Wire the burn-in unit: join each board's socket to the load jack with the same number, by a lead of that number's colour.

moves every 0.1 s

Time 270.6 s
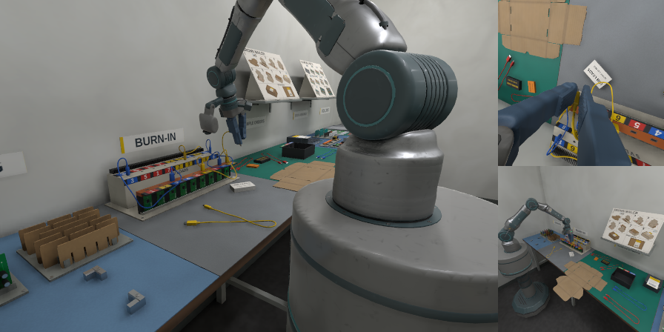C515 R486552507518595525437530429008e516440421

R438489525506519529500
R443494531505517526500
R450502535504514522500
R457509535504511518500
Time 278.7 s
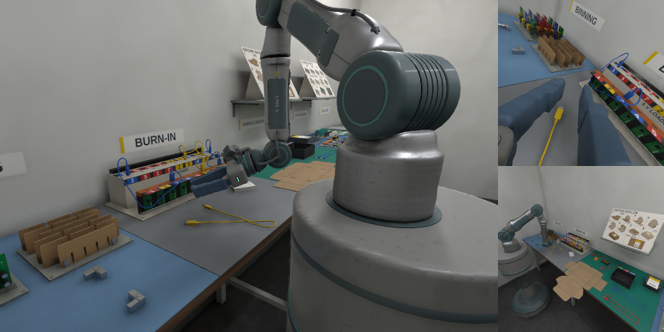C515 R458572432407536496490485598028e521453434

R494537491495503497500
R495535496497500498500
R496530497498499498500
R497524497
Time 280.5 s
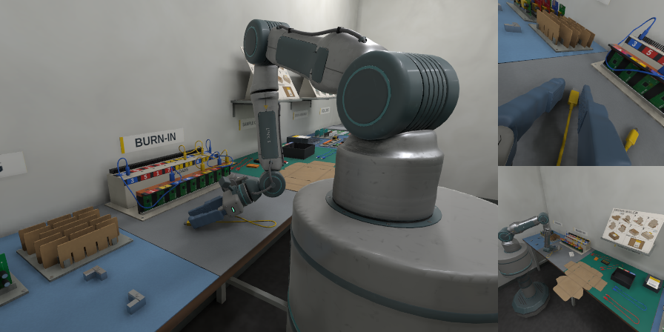C515 R456594431408539496492491599028e513474442

R500505499
R500504499
R500499499
hold
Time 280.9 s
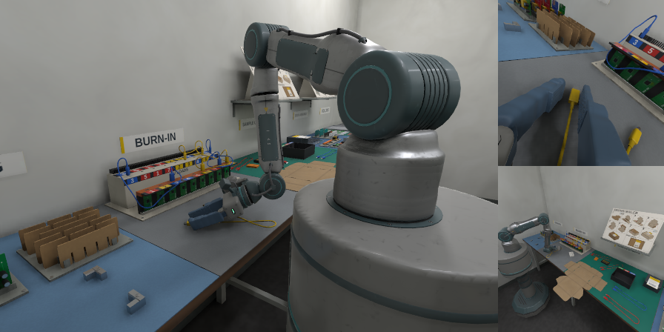C515 R456595431408539496492492599028e513476442

hold
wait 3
R499499499
R497499498501500500500
hold
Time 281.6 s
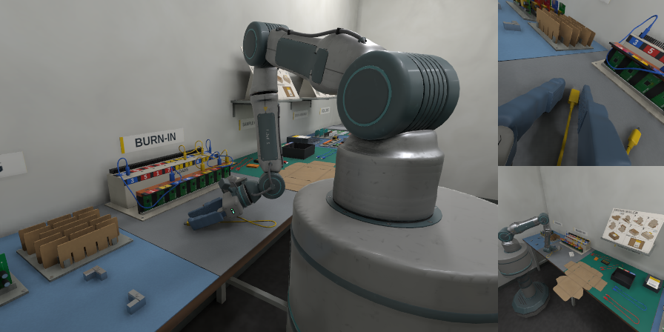C515 R455595431408539496492491599028e512475442

R498499497
R499499498500500500472
hold
R500499499
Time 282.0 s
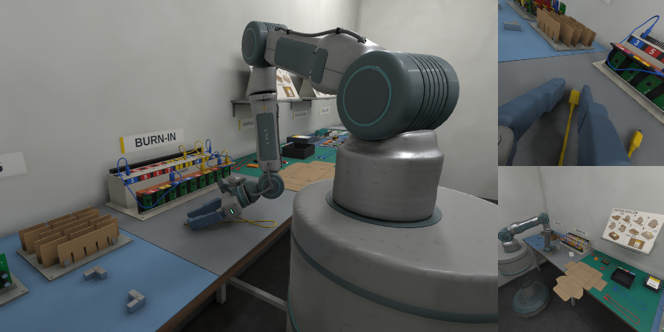C515 R455595431408539496492491599026e512475441

hold
hold
hold
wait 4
R500496499
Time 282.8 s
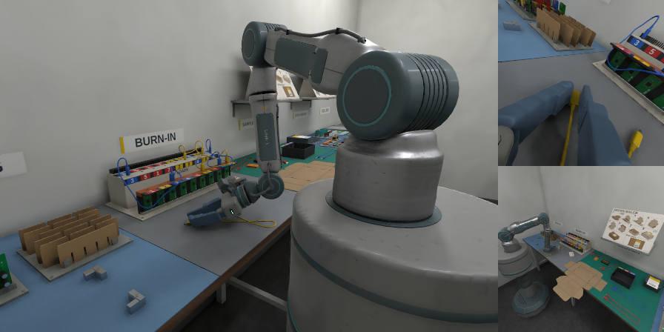C515 R455595431408539496492491599014e512475441

R500492499
R501484499500499501500
R502476500500497502500
R504464503500494503500
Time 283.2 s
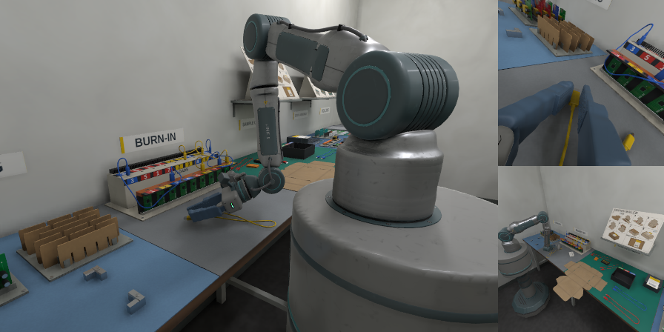C515 R455589431408538495491491599014e513470440

R506454505500489503500
R508445507503483503500
R510440509506478502500
R512438510511474498500
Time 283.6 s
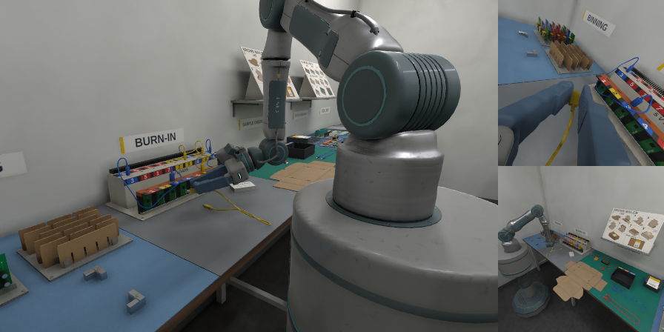C515 R458567434410535476469487594014e524451434

R513438511516471494500
R514438513520471489500
R514439514524471485500
R514439514528473482500
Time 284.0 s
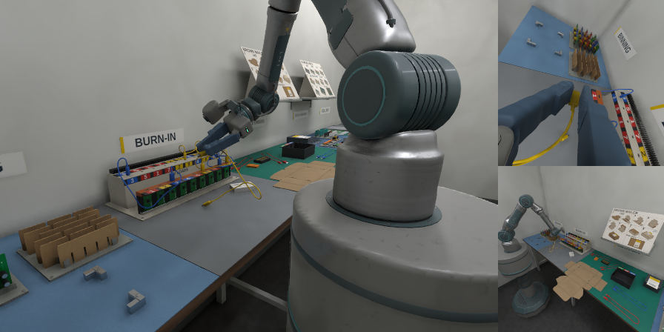C515 R464542440432557455432472567014e530429416

R514438514530475480500
R512437514532479479500
R510436513534482479500
R508434511535485481500
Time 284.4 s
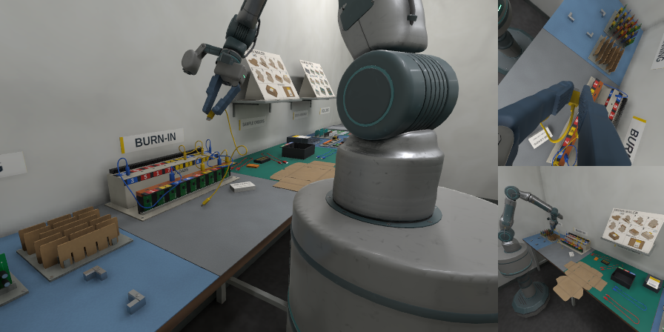C515 R469516446466590473408474529014e534414391

R506433510535487482500
R504433509534490485500
R503436509532492487500
R503444507528494490500
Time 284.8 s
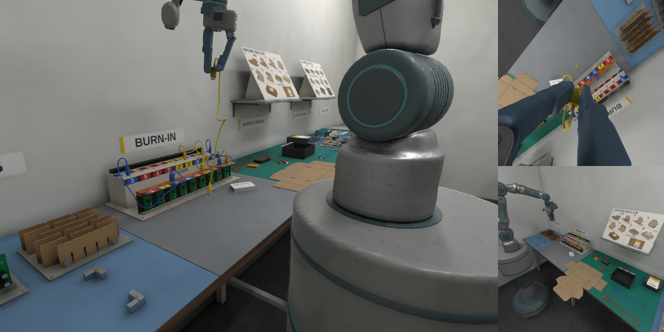C515 R472489450489598517401488504014e541407370

R502455505523496493500
R501469503516497496500
R501480502510498498500
R501491501
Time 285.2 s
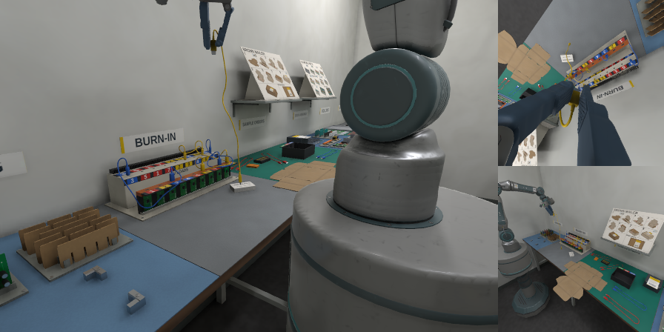C515 R472475452494591540400495497014e546405363

hold
hold
R501499499
hold
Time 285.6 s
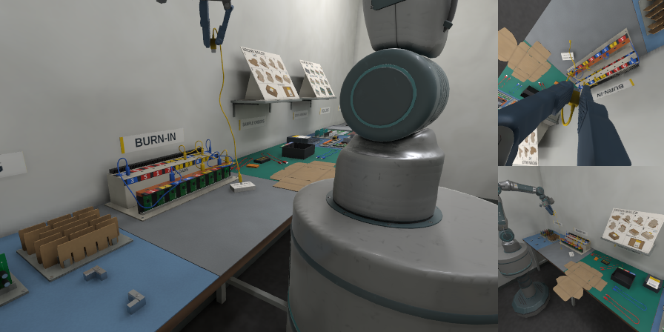C515 R472475452495591541400495497014e546405362

R502499499
hold
hold
R501499499
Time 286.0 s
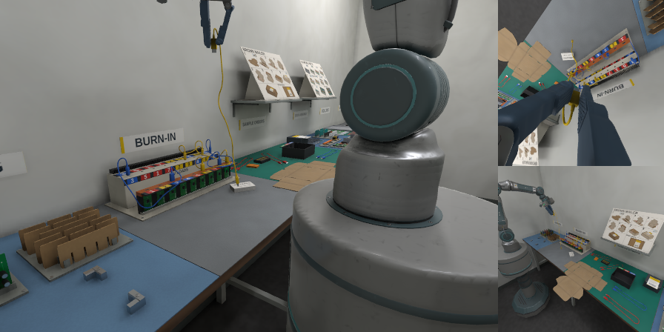C515 R473475452494591541400495497014e546405362

hold
hold
R501499499
hold
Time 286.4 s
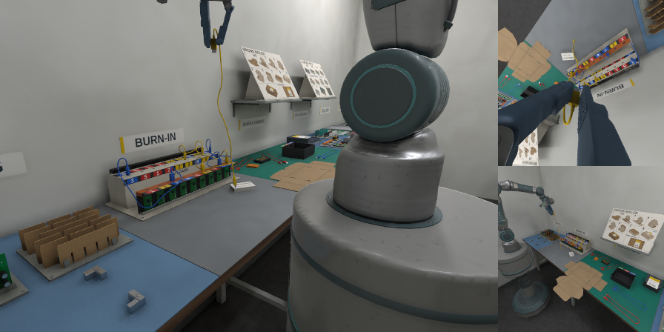C515 R473475452494591541400495497014e546405362

hold
hold
hold
hold
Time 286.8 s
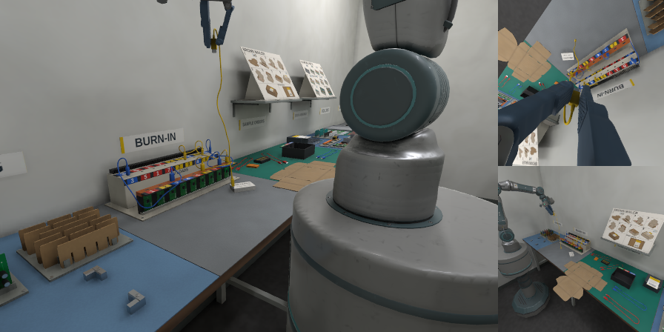C515 R473475452494591541400495497014e546405362

hold
hold
hold
hold
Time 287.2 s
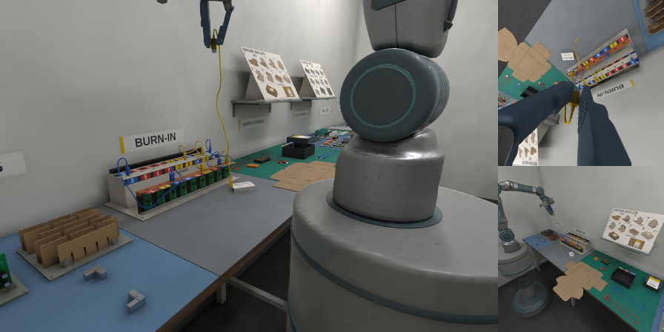C515 R473475452494591541400495497014e546405362

hold
hold
hold
hold
